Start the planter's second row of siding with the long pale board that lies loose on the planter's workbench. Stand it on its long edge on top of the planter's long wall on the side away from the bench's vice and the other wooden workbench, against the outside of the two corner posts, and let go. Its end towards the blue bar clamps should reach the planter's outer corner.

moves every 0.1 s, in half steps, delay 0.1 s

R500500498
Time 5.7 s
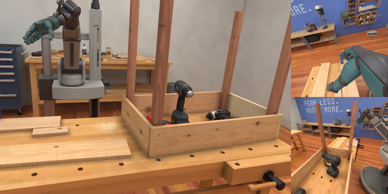C517 R381522513502567426401510506093t515490622i521603619m504605623r487605619l472601598e402505569

R500504494502498500500t500504500i500497501m500496500r500496500l500498501
R503510488504494500500t500507500i500494502m500493500r500493500l500495503
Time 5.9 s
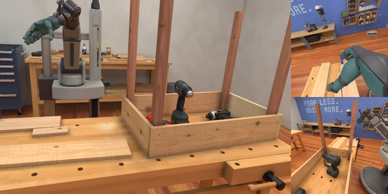C517 R381522513502567426401510506093t515490622i521603619m504605623r487605619l472601598e402505569

R507520480508488500500t500510500i500491503m500490500r500490500l500493504
R509528472512484501500t500511500i500490503m500489500r500490500l500494503
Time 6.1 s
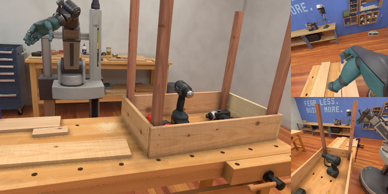C517 R382524512504569427400509503089t515495622i521599620m504600623r488600620l472598600e402505568

R514538463514478501500t500511500i500489502m500489500r500489500l501493503
R518546455516472501500t500511500i500489501m500489500r500489500l501492503
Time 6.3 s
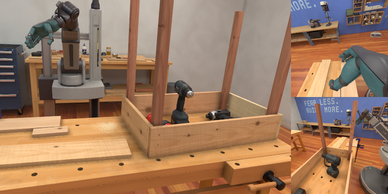C517 R383527508509572431400509497076t515502622i521593622m504593623r488594620l472594602e401507566

R520552451516468501500t500510500i500489501m500489500r500489500l501491503
R520554449516466501500t500507500i500494500m500489500r500490500l500490503
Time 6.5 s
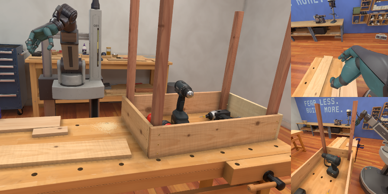C517 R385533504516576437401509486063t515508622i521586623m504587623r488587620l472589604e400509562

R523556447514466501500t500506500i500494500m500495500r500496500l500492502
R523556447512466501500t500505500m500496500r500496500l500498501
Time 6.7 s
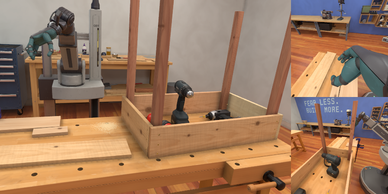C517 R388539498523580445404510474053t515513622i521581623m504580623r488581620l472583606e399512558

R523558447512466501500t500499500l500498500
R523558445512466501500t501512498i500490500m500493499l500499500
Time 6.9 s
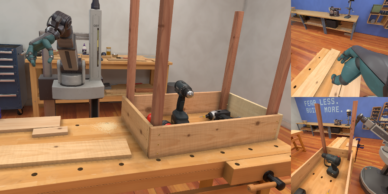C517 R391546493529583452408511463048t515516622i521579623m504579623r488579620l472581606e397516553

R523558445510466500500t500498500i500499500m500499500
R525560445508464500500t500501500m500501500
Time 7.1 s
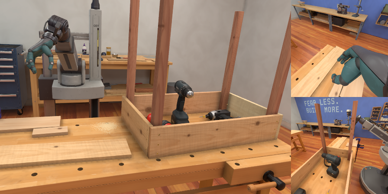C517 R394552487535585460413513452040t516520622i521574623m504575623r488578620l472580606e396519547

R525560445508464500500l500498501
R525560443510466500500
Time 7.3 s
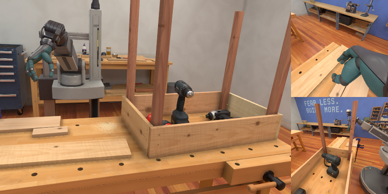C517 R397559482539586467421514441044t515517622i521577623m504577623r488578620l472580607e394524542

R525560443510466500500l500499500
R525560443508464500500l500501500
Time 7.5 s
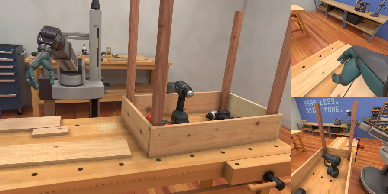C517 R400566476543587476429516432045t515518622i521577623m504578623r488578620l472578607e393528535

R527560445508464502500
R527560445508466502500
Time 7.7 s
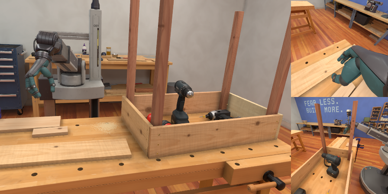C517 R402572470545588485438518423045t515518622i521578623m504578623r488578620l472579607e392532527

R527560445508466502500
R527560445508464504500
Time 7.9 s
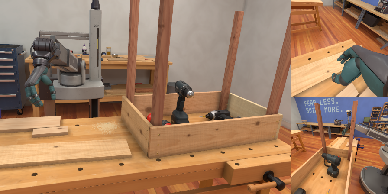C517 R405579465545589494449520417045t515518622i521578623m504578623r488578620l472579607e392536519

R527560443506464504500
R527560443506466504500
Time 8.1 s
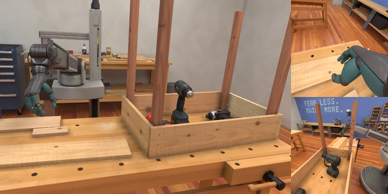C517 R408586459544590503460522411045t515518622i521578623m504578623r488578620l472580607e392541511

R527560445506466504500
R527560445504464506500
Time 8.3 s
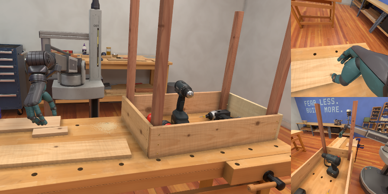C517 R411592453541591510472524407045t515518622i521578623m504578623r488578620l472580607e393545502

R527560445502464506500
R529558447502466506500
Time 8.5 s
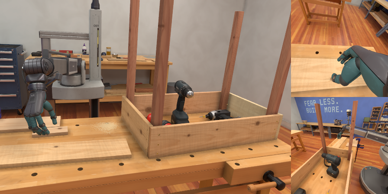C517 R414599448537591517484524404045t515518622i521578623m504578623r488578620l472580607e394550494

R526554451500470506500
R522546459498474504500
